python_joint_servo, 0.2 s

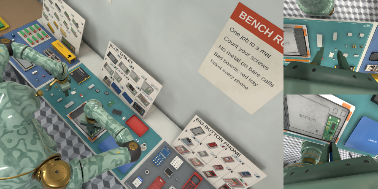R joints 87 26 -96 115 119 -109 -88, 360 -84 70, -15 -8 -99, 53 -85 -1, 11. L joints 84 52 -89 122 109 -104 92, 406 210 85, 0 0 -100, 18 98 0, 43. Torso joints 297. Base. Camera 58 -499 1282, 48 27 -84, 68 -72 15
right.servo_j([1.517, 0.455, -1.672, 2.000, 2.076, -1.895, -1.539])
right.gripper.move(0.011)
left.servo_j([1.466, 0.912, -1.547, 2.131, 1.911, -1.815, 1.612])
left.gripper.move(0.043)
torso.move(0.297)
base.move(0.000, 0.000, 0.000)

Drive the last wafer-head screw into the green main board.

right.servo_j([1.542, 0.509, -1.705, 2.025, 2.029, -1.758, -1.128])
right.gripper.move(0.000)
left.servo_j([1.467, 0.912, -1.547, 2.130, 1.912, -1.815, 1.612])
